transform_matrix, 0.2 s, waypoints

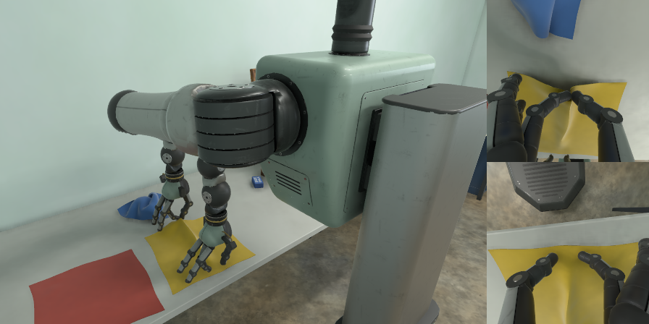R 339 93 28, 0 3 -100, 4 100 3, 31, tips 0 -25 145, 23 102 129, 0 24 147, -23 103 129. L 592 73 50, -1 0 -100, -4 -100 0, 0, tips 0 14 144, 23 -78 145, 0 -2 145, -23 -77 145. Base. Camera -281 518 684, 70 -59 -41, -64 -77 2
right matrix: -0.999 0.036 -0.004 0.339 0.036 0.999 0.027 0.093 0.005 0.027 -1.000 0.028; gripper: 0.031; thumb: 0.000 -0.025 0.145; index: 0.023 0.102 0.129; middle: 0.000 0.024 0.147; ring: -0.023 0.103 0.129
left matrix: 0.999 -0.043 -0.014 0.592 -0.043 -0.999 -0.001 0.073 -0.014 0.002 -1.000 0.050; gripper: 0.000; thumb: 0.000 0.014 0.144; index: 0.023 -0.078 0.145; middle: 0.000 -0.002 0.145; ring: -0.023 -0.077 0.145
base: 0.000 0.000 0.000

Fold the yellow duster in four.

right matrix: -0.999 0.037 -0.003 0.339 0.037 0.999 0.028 0.093 0.004 0.028 -1.000 0.021; gripper: 0.033; thumb: 0.000 -0.026 0.145; middle: 0.000 0.025 0.147
left thumb: 0.000 -0.008 0.132; middle: 0.000 0.028 0.123; ring: -0.023 -0.078 0.145
